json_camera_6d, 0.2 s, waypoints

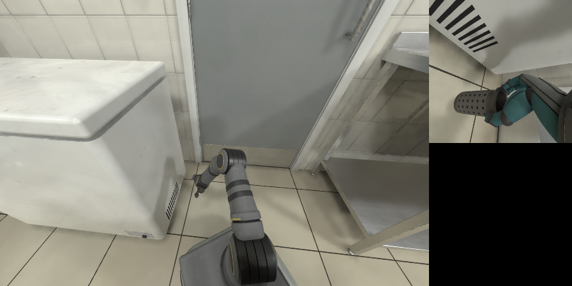R -96 257 967, 28 48 83, -74 -44 51, 45, tips 13 10 104, 17 68 105, 3 68 106. Base. Camera 1012, 0 -75 -66
{"arm": {"position": [-0.096, 0.257, 0.967], "rotation": [-0.609, 0.759, -0.232, -0.742, -0.441, 0.506], "gripper": 0.045, "thumb": [0.013, 0.010, 0.104], "index": [0.017, 0.068, 0.105], "middle": [0.003, 0.068, 0.106]}, "base": [0.000, 0.000, 0.000]}

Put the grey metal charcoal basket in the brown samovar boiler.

{"arm": {"position": [-0.092, 0.221, 0.935], "rotation": [-0.609, 0.759, -0.232, -0.742, -0.441, 0.506], "gripper": 0.031, "thumb": [0.013, 0.031, 0.102], "index": [0.017, 0.053, 0.103], "middle": [0.003, 0.059, 0.104]}, "base": [0.000, 0.000, 0.000]}
